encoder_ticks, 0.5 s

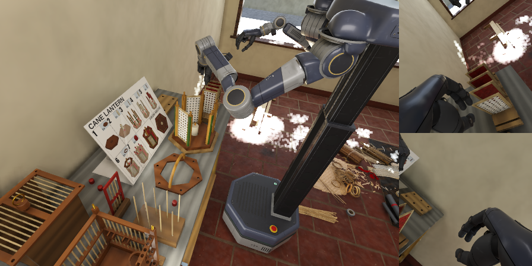R joints -63 -54 96 121 77 -55 -18, 417 -352 337, 35 7 -93, 91 19 36, 19, tips 15 30 124, 24 64 126, 7 64 125, -10 40 66, -22 39 59. L joints 19 58 -63 77 73 -73 -36, 524 -13 254, 1 -2 -100, -16 99 -2, 13, tips 15 -34 124, 24 -62 125, 6 -61 125, -10 -40 66, -22 -39 59. Torso joints 722. Base. Camera 307 938 735, 17 -74 -65, -95 -30 9
1335,1433,3140,3428,2921,1418,1846,19,15,30,124,24,64,126,7,64,125,-10,40,66,-22,39,59,2259,2711,1329,2924,2873,1215,1638,13,15,-34,124,24,-62,125,6,-61,125,-10,-40,66,-22,-39,59,722,0,0,2048

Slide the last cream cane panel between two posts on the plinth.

1336,1433,3140,3431,2921,1418,1847,19,15,30,124,24,64,125,7,64,125,-10,40,65,-21,39,59,2175,2696,1318,2859,2884,1231,1560,13,15,-33,125,24,-61,126,6,-61,126,-10,-40,66,-21,-39,60,722,0,0,2048
